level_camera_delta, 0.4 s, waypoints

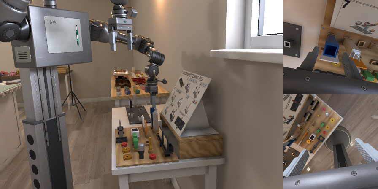R -86 4 1047, 0 100 0, -54 0 -84, 110. L 54 355 1425, 0 100 1, 13 1 -99, 55. Base. Camera 512, -1 20 98, 100 4 0

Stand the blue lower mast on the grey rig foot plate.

R500500500 L499541501499501499500 B500500500
